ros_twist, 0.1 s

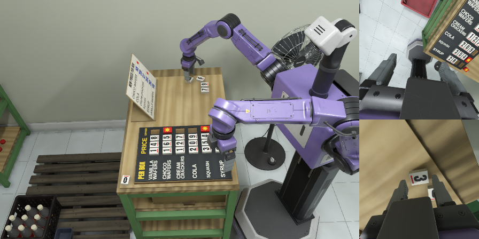R 298 -705 57, 0 0 -100, -73 -68 0, 54. L 500 100 404, 0 0 -100, 0 -100 0, 94. Base. Camera 801 624 1262, -20 -63 -75, -93 35 -5

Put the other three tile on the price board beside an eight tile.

right_twist: {linear: {x: 0.001, y: 0.001, z: -0.081}, angular: {x: 0.00, y: 0.00, z: 0.00}}
right_gripper: {position: 0.054}
left_twist: {linear: {x: 0.000, y: 0.000, z: 0.000}, angular: {x: 0.00, y: 0.00, z: 0.00}}
left_gripper: {position: 0.094}
cmd_vel: {linear: {x: 0.000, y: 0.000}, angular: {z: 0.00}}
